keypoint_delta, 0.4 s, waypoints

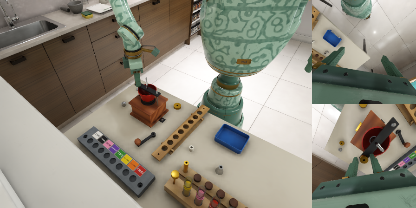R -98 489 652, 1 100 1, 20 1 -98, 35. L 519 347 492, 1 100 0, 99 -1 -13, 110. Base. Camera 654, -3 70 72, 100 4 0

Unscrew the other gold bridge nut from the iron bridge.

R500500500515500464485500533 L500500500 B500500500
